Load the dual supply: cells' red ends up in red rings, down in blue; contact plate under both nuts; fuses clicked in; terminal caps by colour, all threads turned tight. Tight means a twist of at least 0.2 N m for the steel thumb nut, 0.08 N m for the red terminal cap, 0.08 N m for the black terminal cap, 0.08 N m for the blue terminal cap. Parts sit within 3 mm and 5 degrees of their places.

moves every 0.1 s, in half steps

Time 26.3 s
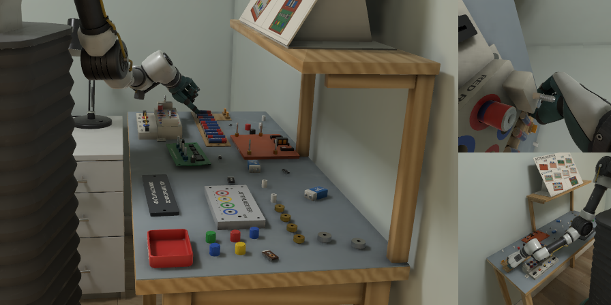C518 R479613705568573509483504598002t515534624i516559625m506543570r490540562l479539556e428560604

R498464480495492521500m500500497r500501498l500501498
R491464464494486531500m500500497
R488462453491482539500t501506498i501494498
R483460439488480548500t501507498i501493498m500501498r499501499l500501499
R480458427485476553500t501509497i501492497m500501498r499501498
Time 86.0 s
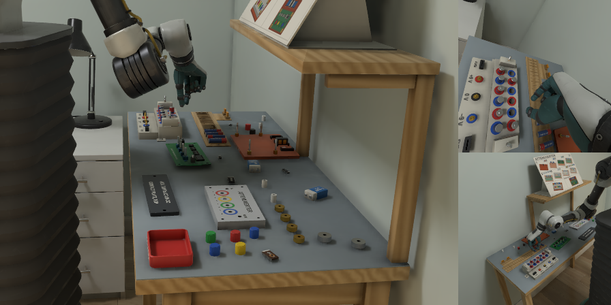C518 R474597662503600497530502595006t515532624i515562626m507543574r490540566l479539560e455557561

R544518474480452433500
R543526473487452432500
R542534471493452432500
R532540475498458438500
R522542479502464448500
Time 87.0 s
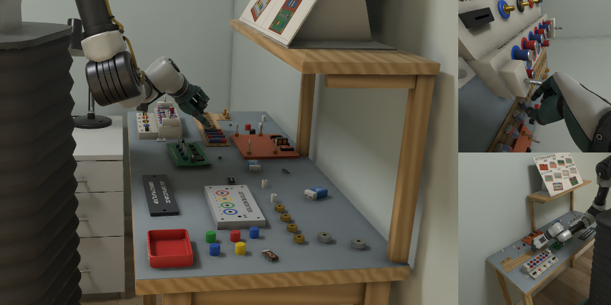C518 R488609654569572510482503598006t515532624i515562625m507543574r490540566l479539560e443560550

hold
R499498501
R497510503
R496524501
R497526500
R499518501
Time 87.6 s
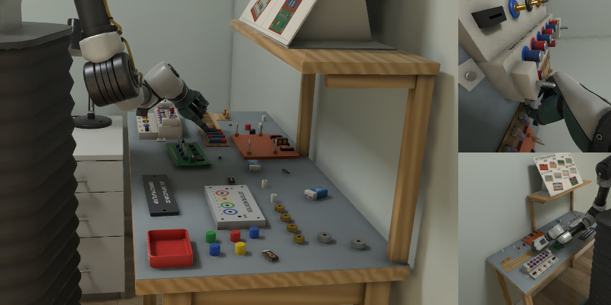C518 R487613654569572510482504598006t515532624i515562625m507543574r490540566l479539560e441561551

R499508501
hold
hold
Rt500505500i501495500
hold
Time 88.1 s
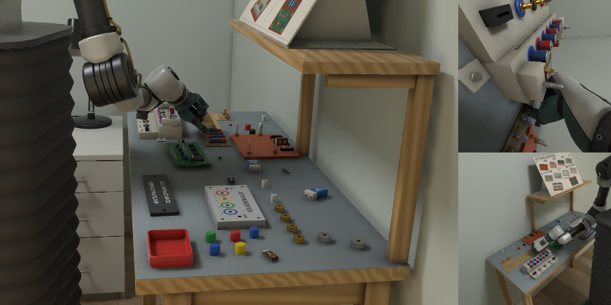C518 R487614654569572510482503598004t515533624i515561626m507543574r490540566l479539560e441561551

R499498501t500505500i501494500
Rt500503499i500496499
Rt501508497i501492497m500500498r500500498l500501498
Rt501511496i502490496m500500497r500500497l501500497
Rm500500497l501500497
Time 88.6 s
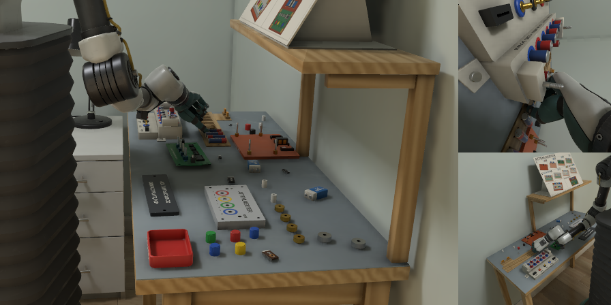C518 R487614654569572510482503598001t515535624i516559626m507543572r490540564l479539558e441561552

R499492501t501512497i502489497m500500497r500500497l501500497
R497484500i501488496m500500497r500500497
R492472500500496497500m500500497l500500498
R484462498500488497500t501512496m500500497r500500497l500500498
R476458495497474506500i502488496m500500497l500500498
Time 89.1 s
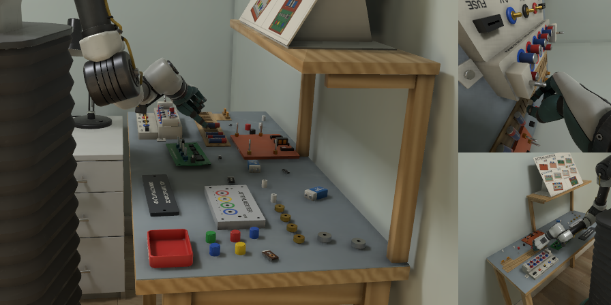C518 R485609654568572514477504597001t515535625i516558626m507544568r490540560l479539554e442560549

R469460494491460517500m500500497r500501497l500501498
R465464495485454522500
R466470499480454528500m500500497l500501498
R466472502474456531500m500501498r499501499
R467472506467460532500
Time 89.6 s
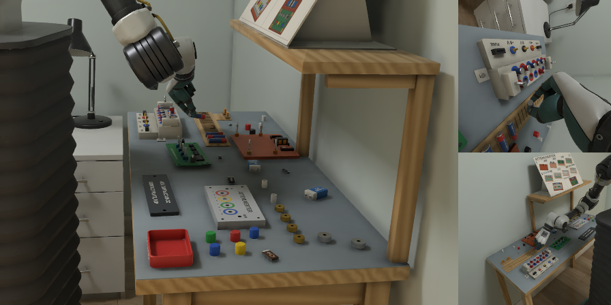C518 R476602653543587523440509579001t515535625i516558626m507544564r490541557l479541551e463547545

R467472509463464533500
R470472515455470537500m500501499r500501499l500501500
R473472518447476543500
R475470524444486548500
R478474526442498553500
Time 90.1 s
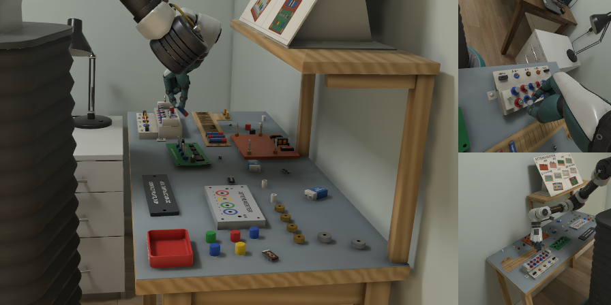C518 R469596655510599493421512561002t515535625i516558626m507545563r490542556l478541551e474544568

R487480527444510554500
R494486525448518553500
R500492520455522551500
R504498516462524547500
R505504509472526538500
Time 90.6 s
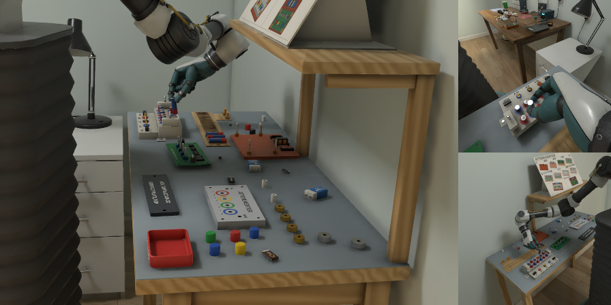C518 R466593660457578454429502570002t515535625i516558626m507545563r490542556l478542551e468544596

R507512504484526527500
R504516499491518514500
R500512497
R497506497500502500500
R499500499
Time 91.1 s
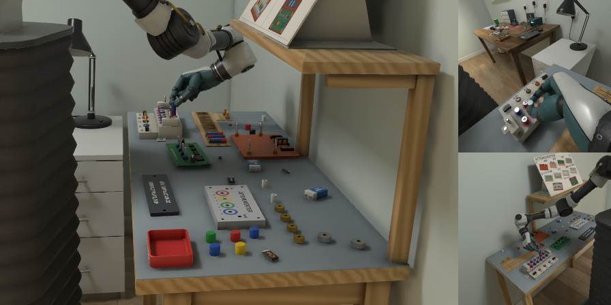C518 R466597660445571455436500577002t515535625i516558626m507545563r490542556l478542551e468542601

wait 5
R499496496
hold
R497496497
hold
hold
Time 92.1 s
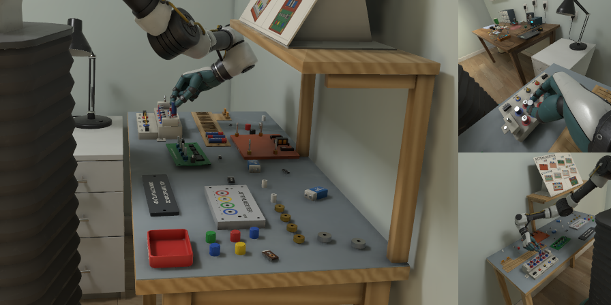C518 R467597660446571455436500577002t515535625i516558626m507545563r490542556l478542551e468542601

R497500497
R497506497
R497518497
R499528499
R499532499
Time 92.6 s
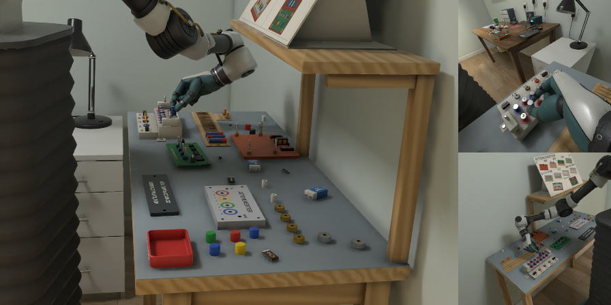C518 R467600660446571455436500577002t515535625i516558626m507545563r490542556l478542551e467542603

R496526499
R497514497
hold
R497496497
hold
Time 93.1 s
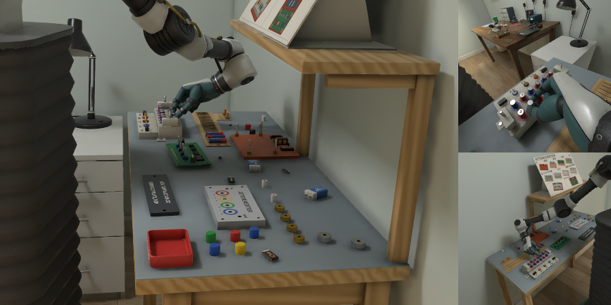C518 R467605660446571455436500577002t515535625i516558626m507545563r490542556l478542551e465541607

Rt501509497i501491497
Rt500503499i500497499
Rt500499500i500501500
Rt500497500i500503500
hold
hold
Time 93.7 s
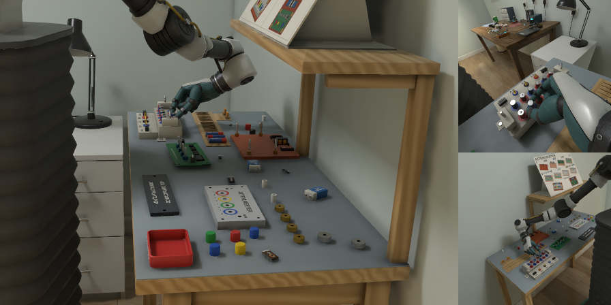C518 R467605660446571455436500577006t515532625i516561626m507545563r490542556l478542551e465541607

Rm500499503r500499502l500499501
R497490497r500497503l501497503
R499482499501500499500m500499507r500499506l501498505
R499474499503502494500m500499504r500499504l500499503
R496470499507504490500r500500503l500500502
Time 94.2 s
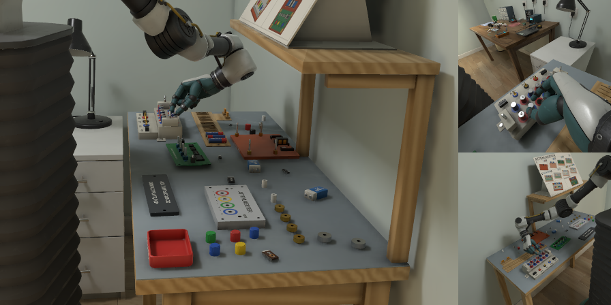C518 R467602660447572456436500577006t515532624i516562626m507544569r490540562l478539555e466542603

R492470494512506483500m499500502r500500502l500500502
R489472494517510478500r500500502
R486476494522512471500m500500502r500500502l501500502
R486480491525514465500m500500502r500500502l501500502
R489484488528516454500m500500502r500500502
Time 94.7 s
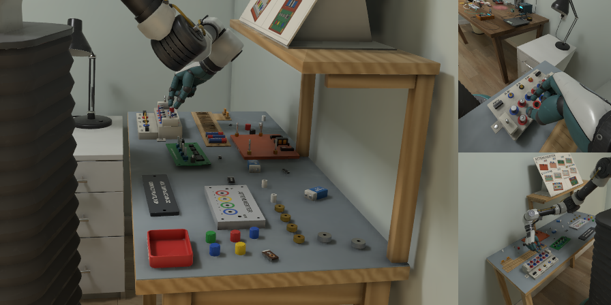C518 R465597660462588473444501583006t515532624i516562626m506544571r490540565l479539558e473544580

R495490486532520447500m500500502
R503496483532520444500m500500502l500500501
R513500479529518444500m500500502
R523506478525518445500
R533512477524518444500
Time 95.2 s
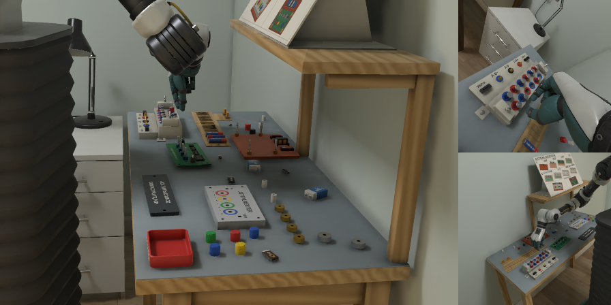C518 R471598655512599502462503592006t515532624i516562626m506543574r490540566l479539560e474542555

R543518475522518442500
R553524471518520441500
R559532469515520441500
R553538471511518445500
R543540478509516452500
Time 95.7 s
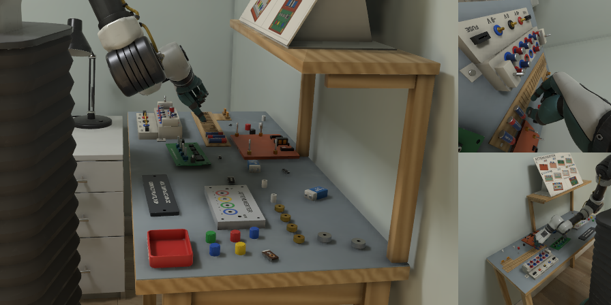C518 R486605648558581510478503598006t515532624i516562626m506543574r490540566l479539560e455552543

R526534486505512465500
R510524496502506479500
R501510501
R501504501500502497500
R500500500
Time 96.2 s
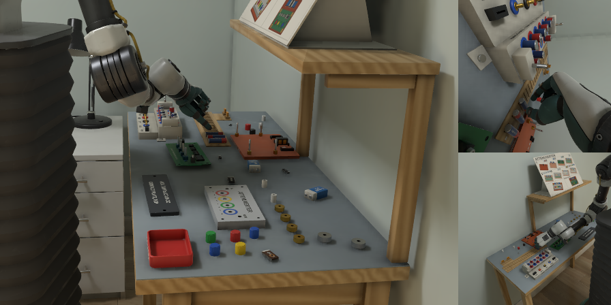C518 R489609647568572509483503599006t515532624i516562626m506543574r490540566l479539560e447556543

hold
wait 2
R499498504
hold
R499500504
hold
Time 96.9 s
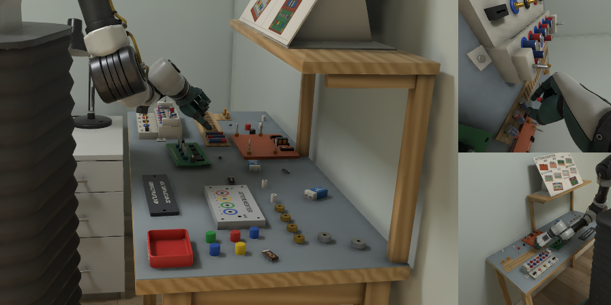C518 R489609647569572509484503599006t515532624i516562626m506543574r490540566l479539560e446556543

hold
R499496501
R499502501500498500500
R499516501500496500500
R497526500
R499522501
